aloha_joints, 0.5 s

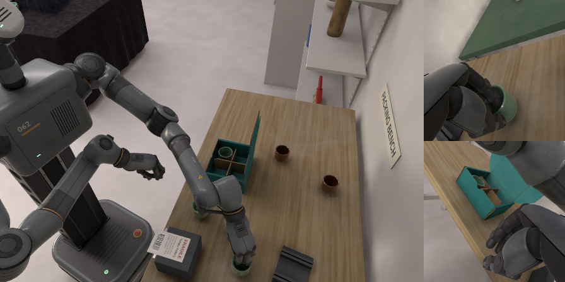R joints 68 36 -93 132 15 -73 83, 373 123 117, 13 7 -99, 75 64 15, 11, tips 16 33 124, 25 61 125, 6 61 124, -13 40 66. L joints 57 19 -43 56 50 -51 -1, 752 44 57, 5 -1 -100, -80 60 -5, 9, tips 17 -34 124, 25 -59 125, 6 -59 125, -13 -40 67. Torso joints 646. Base. Camera 871 -308 941, -35 60 -72, 86 50 0
[0.991, 0.330, -0.759, 0.972, 0.878, -0.888, -0.024, 0.09, 0.017, -0.034, 0.124, 0.025, -0.059, 0.125, 0.006, -0.059, 0.125, -0.013, -0.040, 0.067, 1.185, 0.623, -1.617, 2.312, 0.267, -1.272, 1.449, 0.12, 0.016, 0.033, 0.124, 0.025, 0.061, 0.125, 0.006, 0.061, 0.124, -0.013, 0.040, 0.066, 0.646, 0.000, 0.000, 0.000]

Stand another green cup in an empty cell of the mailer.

[0.991, 0.330, -0.759, 0.971, 0.878, -0.888, -0.024, 0.00, 0.018, -0.048, 0.121, 0.024, -0.051, 0.123, 0.006, -0.051, 0.123, -0.013, -0.040, 0.064, 1.185, 0.623, -1.617, 2.311, 0.267, -1.272, 1.449, 0.12, 0.016, 0.033, 0.124, 0.025, 0.061, 0.125, 0.006, 0.061, 0.124, -0.013, 0.041, 0.067, 0.646, 0.000, 0.000, 0.000]
